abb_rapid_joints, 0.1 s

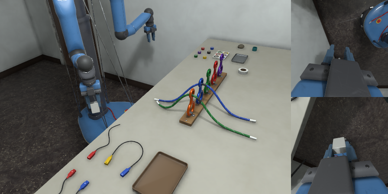R joints 33 -4 115 -1 -107 10, 360 -399 794, 5 -5 -100, -68 -73 0, 39. L joints 83 -8 117 0 -105 -107, 119 530 785, 1 7 -100, -40 -91 -7, 35. Torso joints 638. Base. Camera 1110 -989 1442, -48 67 -56, 83 55 -6
T_ROB_R: MoveAbsJ [32.7,-4.3,115.2,-0.8,-107.0,9.9], vmax, fine, tool0;
T_ROB_R: g_MoveTo 38.8;
T_ROB_L: MoveAbsJ [82.9,-7.7,116.9,-0.1,-105.1,-106.8], vmax, fine, tool0;
T_ROB_L: g_MoveTo 35.0;
Set_torso [638.3];
Set_base [0.0,0.0,0.0];

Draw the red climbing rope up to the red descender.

T_ROB_R: MoveAbsJ [32.7,-4.3,115.3,-0.8,-107.0,9.9], vmax, fine, tool0;
T_ROB_R: g_MoveTo 1.2;
T_ROB_L: MoveAbsJ [83.0,-7.7,116.9,-0.1,-105.1,-106.9], vmax, fine, tool0;
Set_torso [613.1];
Set_base [-0.1,0.0,0.0];
